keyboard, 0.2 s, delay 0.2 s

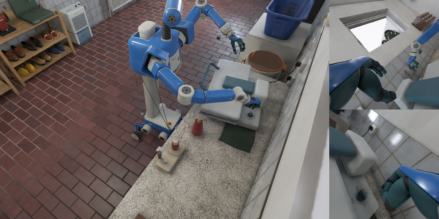R 584 1084 894, 24 97 1, 97 -24 7, 0, tips 21 44 80, 17 47 124, 6 44 74. L 540 918 1312, 28 70 -65, -28 71 64, 58, tips 15 -10 124, 21 -83 125, 4 -83 125. Base. Camera 1256, -1 77 63, 100 1 0

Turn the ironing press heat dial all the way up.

R> a7 r7 e1 l1
